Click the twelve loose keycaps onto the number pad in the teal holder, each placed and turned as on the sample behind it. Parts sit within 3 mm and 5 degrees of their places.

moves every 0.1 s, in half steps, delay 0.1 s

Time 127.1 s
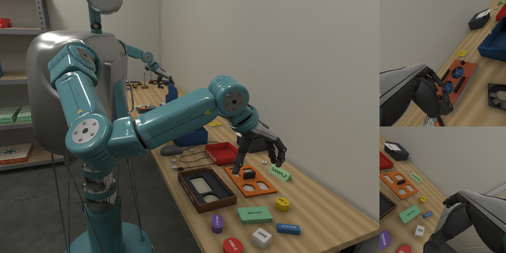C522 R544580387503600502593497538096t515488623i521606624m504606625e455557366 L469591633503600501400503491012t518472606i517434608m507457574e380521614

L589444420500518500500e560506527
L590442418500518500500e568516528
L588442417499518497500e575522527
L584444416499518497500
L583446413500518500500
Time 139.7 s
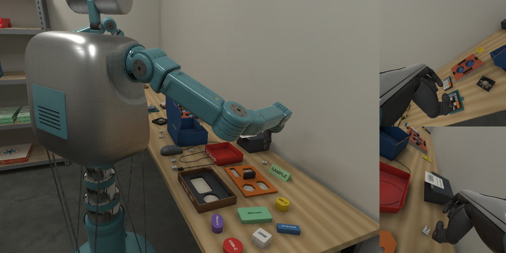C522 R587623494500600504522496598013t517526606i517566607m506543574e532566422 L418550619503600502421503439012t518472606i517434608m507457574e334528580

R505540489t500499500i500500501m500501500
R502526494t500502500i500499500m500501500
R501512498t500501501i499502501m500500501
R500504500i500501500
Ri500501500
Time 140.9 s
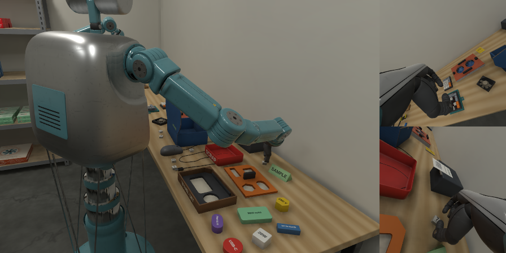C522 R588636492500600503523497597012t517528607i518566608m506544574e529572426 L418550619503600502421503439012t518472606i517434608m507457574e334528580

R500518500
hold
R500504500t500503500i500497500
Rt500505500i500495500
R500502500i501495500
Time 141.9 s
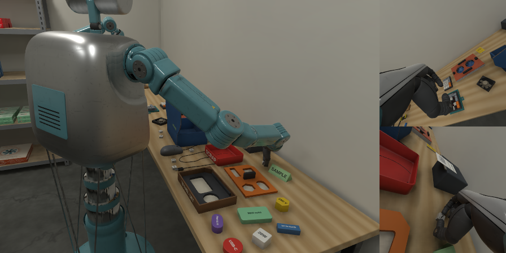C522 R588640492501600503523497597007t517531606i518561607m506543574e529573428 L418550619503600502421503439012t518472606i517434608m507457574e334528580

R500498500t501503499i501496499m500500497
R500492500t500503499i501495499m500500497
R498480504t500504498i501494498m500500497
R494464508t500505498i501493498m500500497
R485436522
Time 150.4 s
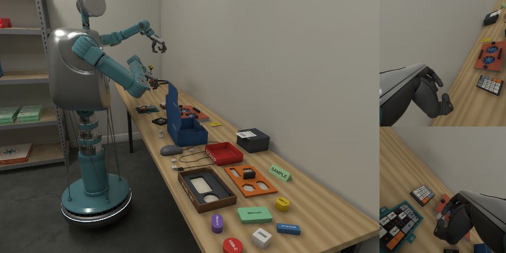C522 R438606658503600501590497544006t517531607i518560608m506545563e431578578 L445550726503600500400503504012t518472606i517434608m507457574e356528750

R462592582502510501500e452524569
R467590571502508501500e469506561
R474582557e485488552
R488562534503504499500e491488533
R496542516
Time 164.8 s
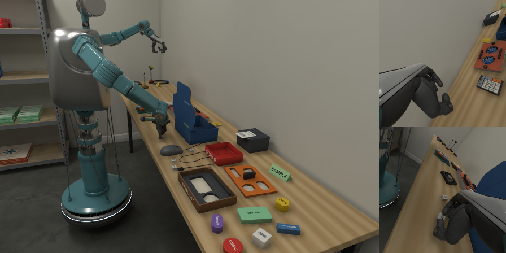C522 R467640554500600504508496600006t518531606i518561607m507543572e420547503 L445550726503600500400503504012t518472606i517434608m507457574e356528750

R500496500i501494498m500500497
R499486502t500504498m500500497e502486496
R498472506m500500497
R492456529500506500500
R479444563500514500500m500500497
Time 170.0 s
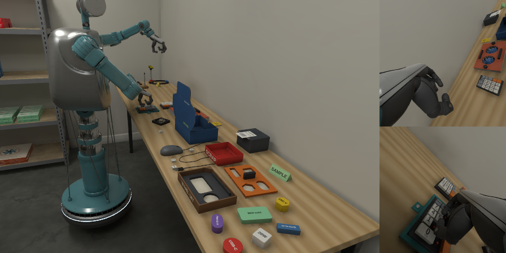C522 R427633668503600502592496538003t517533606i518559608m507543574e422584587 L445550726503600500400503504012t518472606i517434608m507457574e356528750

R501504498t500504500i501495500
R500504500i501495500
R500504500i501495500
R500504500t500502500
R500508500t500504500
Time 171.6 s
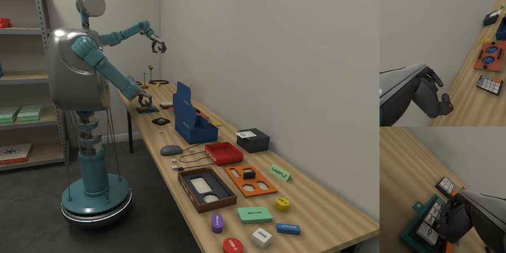C522 R428635669504600503592495538000t517539604i520550606m507543568e422585587 L445550726503600500400503504012t518472606i517434608m507457574e356528750

R499488493i500496499m500500498e509492499
R506474481t501501500i499500500m500500501e521488487
R519462465500498500500t501494500i499509500m500500505e529486467
R535456430500496500500t500489501i498515501m500500504e540484430
R548452401500492500500t500489502i498513501e547478396
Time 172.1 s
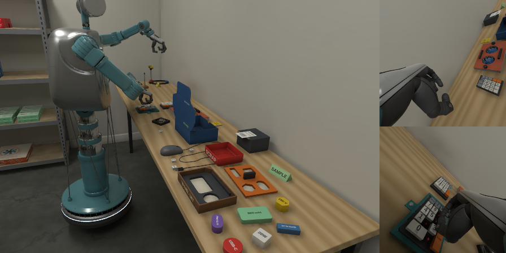C522 R431628660503600502592496539001t518534606i519558607m507543571e428582579 L445550726503600500400503504012t518472606i517434608m507457574e356528750

R549458382499490502500t500493501m499500504e544472373
R543468375499490502500i499503500e531468361
R540480372500488500500i500501500e516460355
R539490369498488499500e501452351
R539498369498488499500e483444352
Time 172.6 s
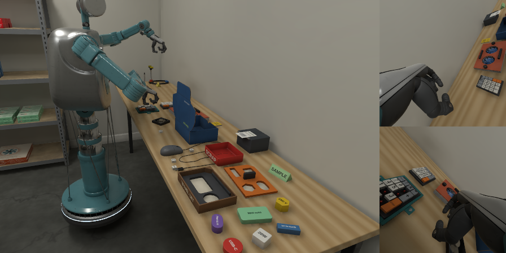C522 R443620627503600503587496549012t518528607i517566608m506543574e435573541 L445550726503600500400503504012t518472606i517434608m507457574e356528750

R539504369498488499500e468434357
R539508369499488502500
R541510370499488502500
R543514370500488500500
R544520373498490499500
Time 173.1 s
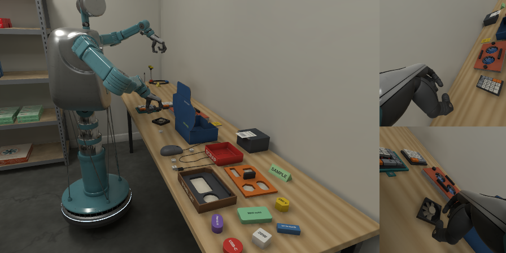C522 R455623589503600502580496559012t518527607i518566608m506543574e422554507 L445550726503600500400503504012t518472606i517434608m507457574e356528750

R545524386498492499500
R542528405500494500500
R530528437
R520526467
R509516489
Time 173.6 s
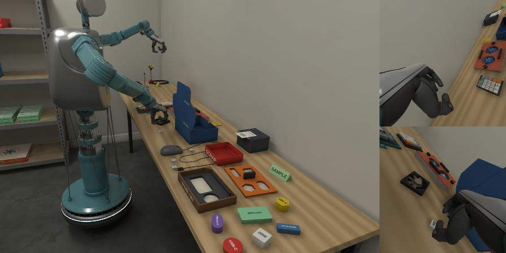C522 R463629571503600502578496562012t518527607i518566608m506543574e414545499 L445550726503600500400503504012t518472606i517434608m507457574e356528750

R503508499
hold
hold
hold
R501514503
R501530503
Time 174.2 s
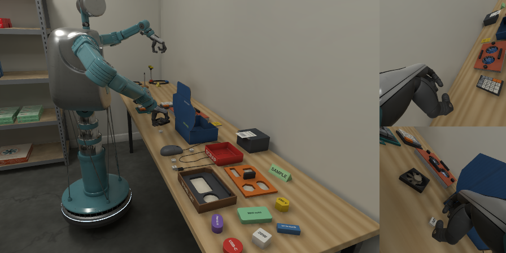C522 R464630571503600502578496562012t518527607i518566608m506543574e415547499 L445550726503600500400503504012t518472606i517434608m507457574e356528750

R499536502
R500534500
R500526500
R500516500
R500508500
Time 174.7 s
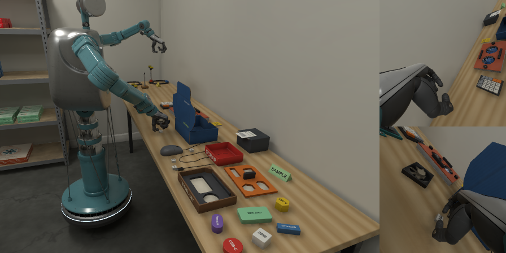C522 R464639571503600502578496562012t518527607i518566608m506543574e416551501 L445550726503600500400503504012t518472606i517434608m507457574e356528750

R500504500t500503500i500497500
R500502500t500505500i501495500
R500502500i501495500
R500502500i501495500
Ri500497500
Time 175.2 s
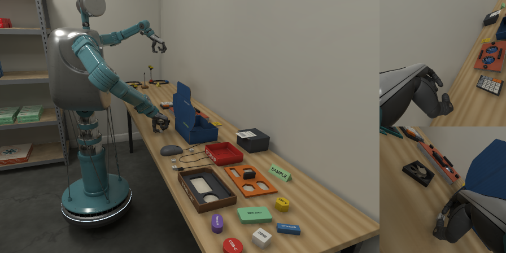C522 R464639571503600502578496562006t518532607i518562608m506543574e416551501 L445550726503600500400503504012t518472606i517434608m507457574e356528750

Rt500499499i500498499m500501499
Rt500501498i500497498m501500497
hold
R500498500t500504499i500496499m500500497
R500492500t500504498i501495498m500500497
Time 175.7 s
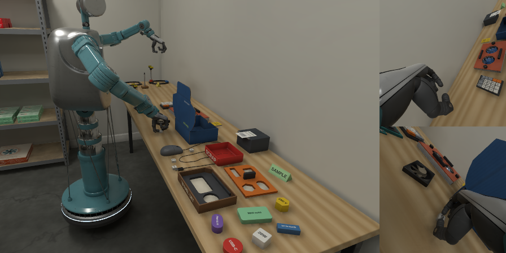C522 R464639571503600502578496562006t518531606i518561608m507543572e416551501 L445550726503600500400503504012t518472606i517434608m507457574e356528750

R498480504t500505498i501494497m500500497
R492468510i501493497m500500497
R475450535500502500500t500506497m500500497e503484497
R455438562500506500500e511492505
R444444583500508500500m500500497
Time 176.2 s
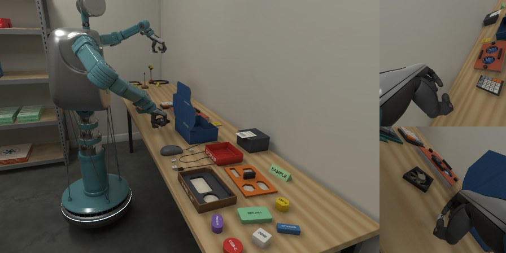C522 R459629578503600502580496560005t518531607i518560609m506543567e416548501 L445550726503600500400503504012t518472606i517434608m507457574e356528750

R441460597500508500500
R443472606500510500500
R446480610500510500500m500501498
R451486614499510502500e552578604
R456490616500512500500e547574623
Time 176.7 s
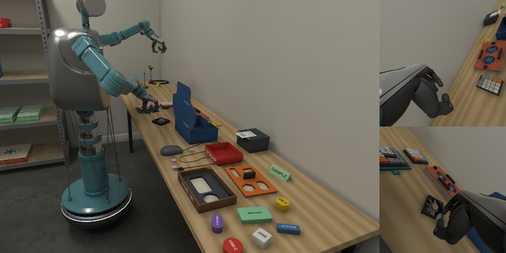C522 R445622603503600502584496554006t518532607i518560609m506544563e427565519 L445550726503600500400503504012t518472606i517434608m507457574e356528750

R462496618500512500500e535570636
R466500620500512500500e522562641
R472504620500510500500e510552643
R479506623500510500500e498538640
R486512624500510500500e489526636
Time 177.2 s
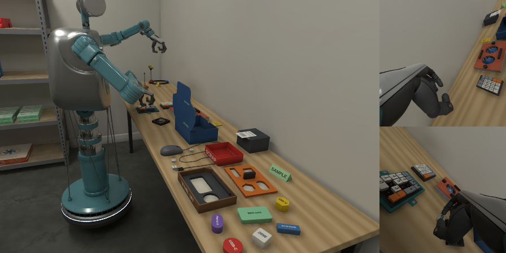C522 R436621635503600501589497545006t518532607i518560609m506544563e432580556 L445550726503600500400503504012t518472606i517434608m507457574e356528750

R489516621500510500500e480516626
R494526610501506498500e475510609
R500532593503504499500e473504586
R502534559503504499500e479504552
R501528529
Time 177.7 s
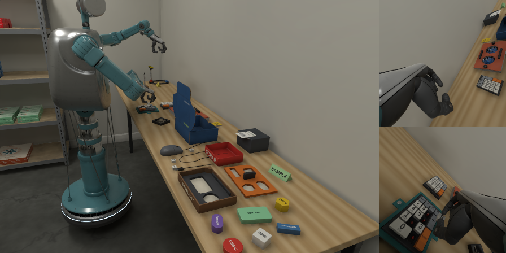C522 R434627664503600501592497538006t518532607i518560609m506544563e426582583 L445550726503600500400503504012t518472606i517434608m507457574e356528750

R502518510
R501508503
R500504500
hold
hold
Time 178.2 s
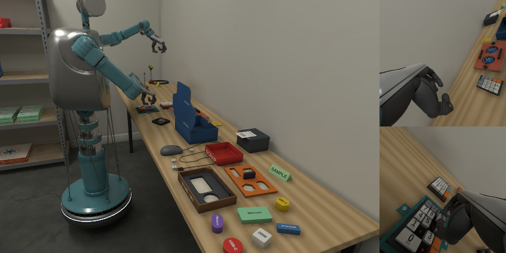C522 R434631666504600501593496537006t518532607i518560609m506544563e425583584 L445550726503600500400503504012t518472606i517434608m507457574e356528750

hold
R500506500506506502500
R502510501511510505500
R502512501509508504500
R500512500
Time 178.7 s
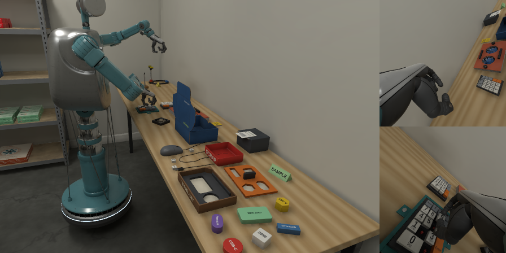C522 R434633666501600507594496533006t518532607i518560609m506544563e424585582 L445550726503600500400503504012t518472606i517434608m507457574e356528750

R500512500
R500508500t500504498i501494497m500501500
R500506500t500501499i500498499m500501500
R500506500t500499500i500501500m500499500
Rt500498500m500499500
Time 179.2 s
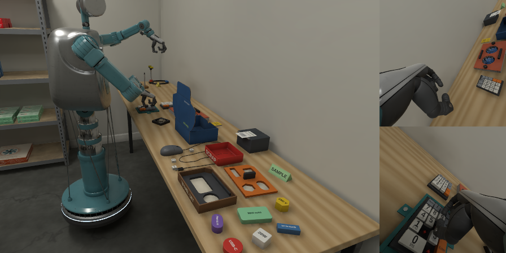C522 R434635666502600507594496533006t518531607i518560608m506545563e423585582 L445550726503600500400503504012t518472606i517434608m507457574e356528750

R500500500t500498500i500503500
R500494500t500497500i500504501
R500488500t500501500i500500501
R501490498494500498500t500503500i500499500m500500504
R502496496488500497500m500500506
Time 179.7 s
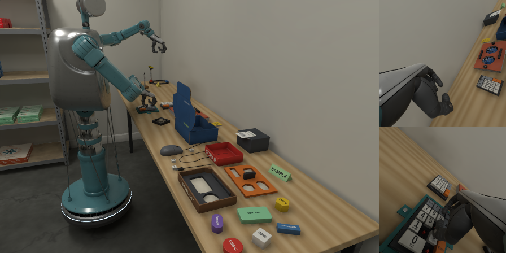C522 R434633666502600504594496533007t518531607i518562609m506544565e423585582 L445550726503600500400503504012t518472606i517434608m507457574e356528750

R501500498490500498500m500500506
Rm500500506
Rm500500505
Rm500500504
Rt500502500i500496500
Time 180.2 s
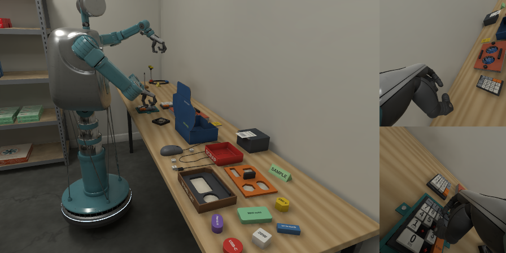C522 R434633665503600501594497533006t518532607i518562608m506544573e423584584 L445550726503600500400503504012t518472606i517434608m507457574e356528750

R500502500t500505500i501494500
Ri501494499
R500504500i501494499
R500504500i501495500
R500504500t500501500i500496500
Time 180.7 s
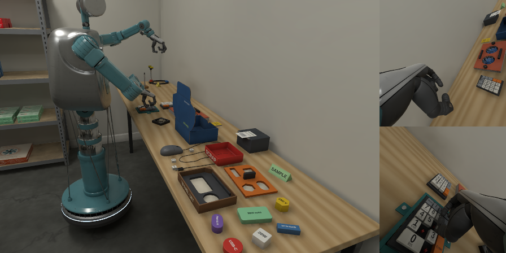C522 R434634665503600501594497533000t518537607i519553608m506544574e423585584 L445550726503600500400503504012t518472606i517434608m507457574e356528750

R500506500t500502500
R500510500t500504500
R500512500t500505500
R501518498t500504500
R499524497t500500499i500498499
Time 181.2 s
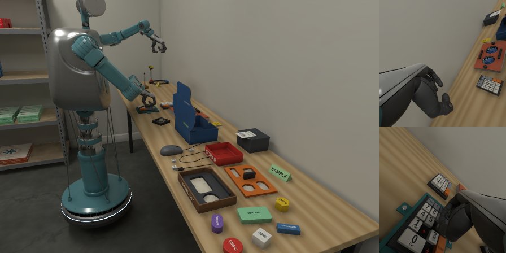C522 R434635666503600502594496533000t517541606i519552607m507544574e423585584 L445550726503600500400503504012t518472606i517434608m507457574e356528750

R500526496t501502498i501495498m500500497
R500528496t501504498i501494498
Rm500500497
R498526495m500500497
Rm500500497
hold
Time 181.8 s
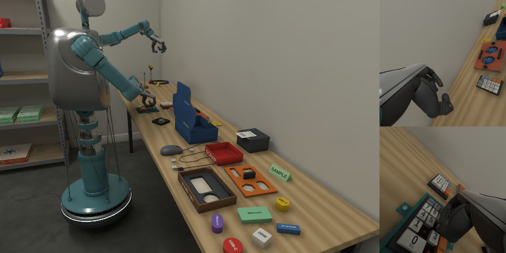C522 R435635666504600503594496533000t517540604i520551605m507544569e422585584 L445550726503600500400503504012t518472606i517434608m507457574e356528750

Rm500500497
R498524495
R498506495m500500497e504496502
R499488493t501504499e511492500
R501468487498502499500t501500500i500501500m500500501
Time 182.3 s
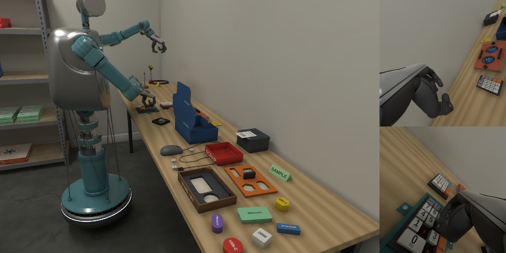C522 R434634665503600501594497533000t517540606i519550607m507544565e424584584 L445550726503600500400503504012t518472606i517434608m507457574e356528750

R501454483500504500500t500494500i499509500m500499505
R501468487t500489501i498515501
Rt500489502i498513501
Rm500500502
Rt500497500m499501505
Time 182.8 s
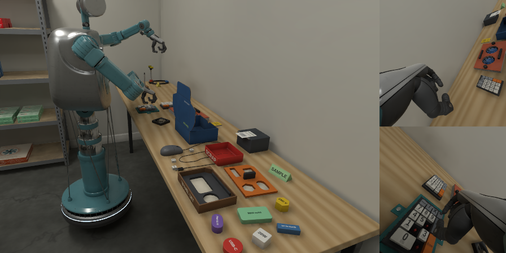C522 R435628663503600501595497531011t518528607i517566608m507543570e425583583 L445550726503600500400503504012t518472606i517434608m507457574e356528750

hold
R499500502e519478506
Re537458511
Re540450514
R500500500500500500500e535450514
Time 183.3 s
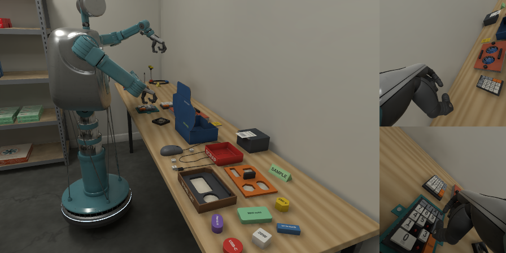C522 R434628663503600501595497531013t518528606i517567608m506544574e431577585 L445550726503600500400503504012t518472606i517434608m507457574e356528750

Re532448517
R500500500e523462514
Re510482506
hold
hold
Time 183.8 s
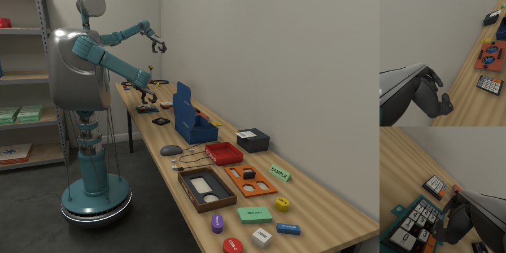C522 R434628663503600501595497531013t518528606i517567608m506544574e436569587 L445550726503600500400503504012t518472606i517434608m507457574e356528750

hold
R507478451498506499500
R516460403498512499500
R522464379500516500500e532484401
R523480375500518500500e524484395
R524490374500520500500e515488391
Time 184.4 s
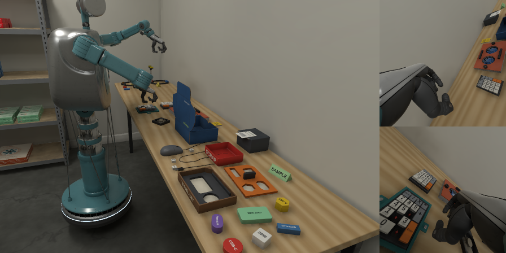C522 R439621640504600501598496521013t518528606i517567608m506544574e442566568 L445550726503600500400503504012t518472606i517434608m507457574e356528750

R527494371497524501500e505488388
R528494369497526501500e495484387
R526494370500528500500e486480386
R526496370500532500500e477478389
R527498371497536501500e471474393
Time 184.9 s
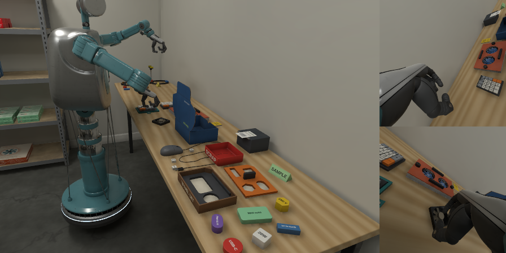C522 R445620609504600501600496500013t518528606i517567608m506544574e440561537 L445550726503600500400503504012t518472606i517434608m507457574e356528750

R531498372497538501500e464468399
R531500372498540499500e457464404
R536502372498542499500e453462414
R537504374500544500500e450462421
R537504374500546500500e450462432
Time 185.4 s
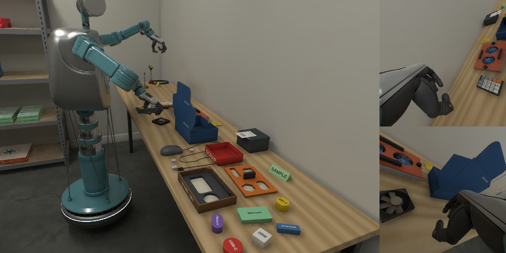C522 R454620575503600499593497463013t518528606i517567608m506544574e428552512 L445550726503600500400503504012t518472606i517434608m507457574e356528750

R537504373498546499500e452462443
R539502373498548499500e458462455
R541502374500548500500
R542504377500544500500
R542504377500542500500
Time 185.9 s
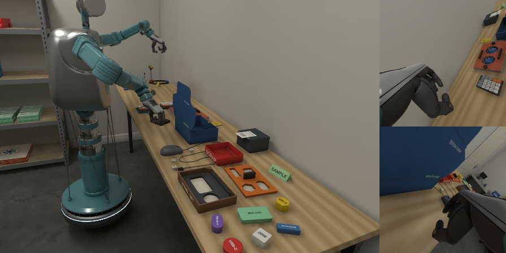C522 R466621537502600498566497425013t518528606i517567608m506544574e417542499 L445550726503600500400503504012t518472606i517434608m507457574e356528750

R544506378498540499500
R546506378498538499500
R548510379498534499500
R549516382500528500500
R550522395500522500500
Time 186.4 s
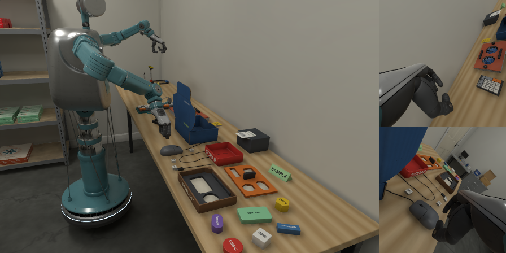C522 R477623508501600497540497408013t518528606i517567608m506544574e414540497 L445550726503600500400503504012t518472606i517434608m507457574e356528750

R545528412498516499500
R531530441498510499500
R517526470
R508516490
R503508499498500499500
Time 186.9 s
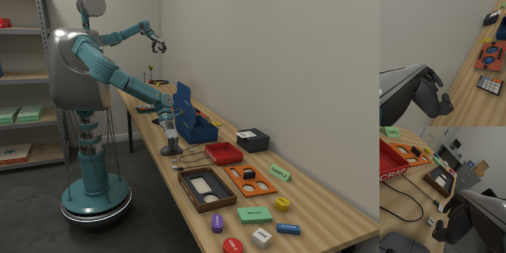C522 R486629491500600497529497404013t518528606i517567608m506544574e417544500 L445550726503600500400503504012t518472606i517434608m507457574e356528750

hold
hold
hold
R502514505e510502506
R504530506500502500500e515510515
